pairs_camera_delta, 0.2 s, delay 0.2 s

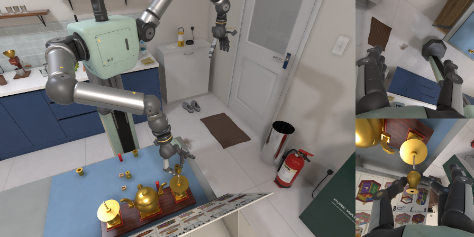R 0 213 786, 32 86 40, 63 -50 59, 26, tips 0 -24 144, 23 78 145, 0 19 146, -23 85 142. L 240 -399 1100, 3 78 63, -68 48 -56, 126, tips 0 76 145, 23 -74 147, 0 -74 147, -23 -74 147. Base. Camera 906, -3 -78 -63

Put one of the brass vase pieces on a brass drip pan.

R: position x=+1 y=+4 z=+4 rotation rx=-0.6 ry=-0.2 rz=-0.5 grip=-15 thumb thumb_x=+0 thumb_y=+15 thumb_z=-5 index index_x=+0 index_y=+0 index_z=+0 middle middle_x=+0 middle_y=-22 middle_z=-9 ring ring_x=+0 ring_y=+3 ring_z=-2 | L: position x=+0 y=+0 z=+0 | base forward=+0 left=+0 turn_left=+0.0
